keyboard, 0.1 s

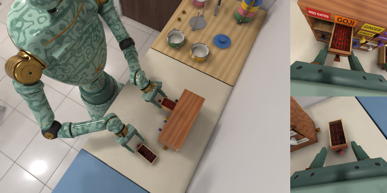R -68 1026 106, 56 69 -46, -63 0 -77, 72. L 72 955 333, 61 71 -35, -50 0 -86, 56. Base. Camera 1090, -2 93 36, 100 2 0

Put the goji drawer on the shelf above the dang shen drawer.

L> d11 s7 x10
